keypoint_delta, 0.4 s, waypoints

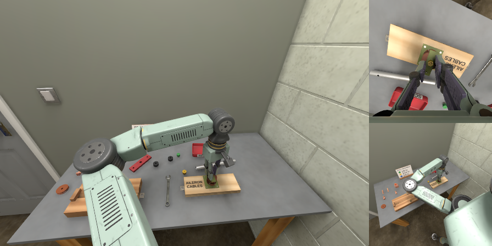R 115 460 371, 0 100 0, -91 0 -42, 20. Base. Camera 548, 0 51 86, 100 0 0

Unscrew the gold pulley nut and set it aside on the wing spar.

R504500500499500467499500533 B500500500
